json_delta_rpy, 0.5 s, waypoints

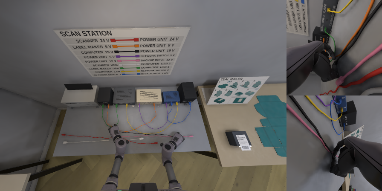R 211 -322 3, -15 -62 -77, 91 -38 14, 4, tips 15 33 108, 22 60 109, 5 43 74, -11 40 66, -27 37 59. L 284 283 4, 6 64 -77, -99 -8 -14, 7, tips 15 -31 108, 22 -63 110, 5 -44 74, -11 -40 66, -27 -37 59. Base. Head 0 66. Camera 220 0 935, 41 0 -91, 0 -100 0

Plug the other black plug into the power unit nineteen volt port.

{"right": {"position": {"x": -2.0, "y": -0.4, "z": -2.2}, "rotation": {"roll": 0.0, "pitch": 0.4, "yaw": 0.1}, "grip": 0.00, "thumb": {"thumb_x": 2.8, "thumb_y": 20.3, "thumb_z": -10.2}, "index": {"index_x": -1.7, "index_y": -19.2, "index_z": -10.7}, "middle": {"middle_x": 0.0, "middle_y": 0.0, "middle_z": -2.5}, "ring": {"ring_x": 0.0, "ring_y": 0.0, "ring_z": -2.5}, "little": {"little_x": 0.0, "little_y": 0.0, "little_z": -2.0}}, "left": {"position": {"x": -2.9, "y": -2.3, "z": -3.9}, "rotation": {"roll": -0.1, "pitch": 0.7, "yaw": -0.2}, "grip": 0.02, "thumb": {"thumb_x": 0.0, "thumb_y": -6.1, "thumb_z": 0.0}, "index": {"index_x": -0.1, "index_y": -0.3, "index_z": 0.2}, "middle": {"middle_x": 0.0, "middle_y": -0.1, "middle_z": -0.4}, "ring": {"ring_x": -0.1, "ring_y": 0.5, "ring_z": 0.1}, "little": {"little_x": -0.2, "little_y": 0.1, "little_z": 0.0}}}
